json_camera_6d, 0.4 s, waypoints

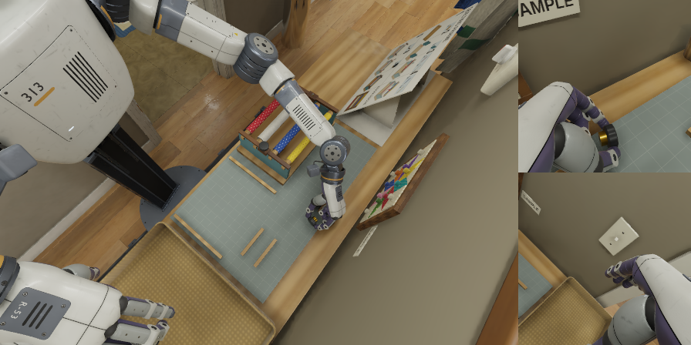R -172 160 333, 2 37 93, 90 41 -18, 96, tips 15 -12 123, 21 106 124, 4 106 125, -13 107 122, -28 104 102. L 161 142 758, -45 60 66, -56 -77 31, 13, tips 15 -27 124, 15 -67 125, 6 -45 63, -10 -42 56, -22 -41 51. Base. Camera 802, -2 -37 -93
{"right": {"position": [-0.172, 0.160, 0.333], "rotation": [0.444, -0.836, 0.322, 0.896, 0.407, -0.177], "gripper": 0.096, "thumb": [0.015, -0.012, 0.123], "index": [0.021, 0.106, 0.124], "middle": [0.004, 0.106, 0.125], "ring": [-0.013, 0.107, 0.122], "little": [-0.028, 0.104, 0.102]}, "left": {"position": [0.161, 0.142, 0.758], "rotation": [-0.691, 0.231, -0.685, -0.564, -0.765, 0.310], "gripper": 0.013, "thumb": [0.015, -0.027, 0.124], "index": [0.015, -0.067, 0.125], "middle": [0.006, -0.045, 0.063], "ring": [-0.010, -0.042, 0.056], "little": [-0.022, -0.041, 0.051]}, "base": [0.000, 0.000, 0.000]}

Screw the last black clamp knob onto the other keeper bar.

{"right": {"position": [-0.172, 0.160, 0.333], "rotation": [0.444, -0.836, 0.322, 0.896, 0.407, -0.177], "gripper": 0.096, "thumb": [0.015, -0.012, 0.123], "index": [0.021, 0.106, 0.124], "middle": [0.004, 0.106, 0.125], "ring": [-0.013, 0.107, 0.122], "little": [-0.028, 0.104, 0.102]}, "left": {"position": [0.162, 0.142, 0.760], "rotation": [-0.743, 0.295, -0.601, -0.557, -0.770, 0.311], "gripper": 0.000, "thumb": [0.016, -0.037, 0.121], "index": [0.016, -0.056, 0.122], "middle": [0.006, -0.045, 0.063], "ring": [-0.011, -0.042, 0.056], "little": [-0.021, -0.040, 0.051]}, "base": [0.000, 0.000, 0.000]}
